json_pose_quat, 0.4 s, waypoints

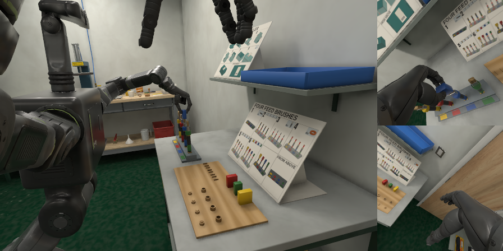R 324 -423 498, 0 0 -100, 100 -1 0, 96, tips 15 -12 123, 21 106 124, 4 106 125, -13 107 122, -28 104 102. L 443 342 234, 3 4 -100, -99 -10 -3, 12, tips 15 -34 124, 24 -61 125, 6 -62 125, -10 -42 56, -22 -42 50. Base. Camera 255 -701 462, 19 94 -28, 97 -22 -7
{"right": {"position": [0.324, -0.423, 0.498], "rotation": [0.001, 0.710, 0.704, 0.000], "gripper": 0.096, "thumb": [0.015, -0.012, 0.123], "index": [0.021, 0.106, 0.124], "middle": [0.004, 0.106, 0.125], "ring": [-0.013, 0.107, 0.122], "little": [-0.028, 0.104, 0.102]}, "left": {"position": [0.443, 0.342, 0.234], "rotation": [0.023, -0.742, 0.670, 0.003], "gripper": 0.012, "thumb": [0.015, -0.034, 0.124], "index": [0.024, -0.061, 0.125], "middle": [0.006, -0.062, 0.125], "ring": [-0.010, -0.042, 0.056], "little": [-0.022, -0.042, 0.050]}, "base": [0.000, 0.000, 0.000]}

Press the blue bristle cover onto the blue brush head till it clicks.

{"right": {"rotation": [0.000, 0.707, 0.707, -0.001]}, "left": {"position": [0.438, 0.348, 0.220], "rotation": [0.017, -0.742, 0.669, -0.043], "gripper": 0.000, "thumb": [0.019, -0.064, 0.110], "index": [0.021, -0.044, 0.118], "middle": [0.005, -0.048, 0.119], "ring": [-0.010, -0.043, 0.056], "little": [-0.021, -0.041, 0.051]}}
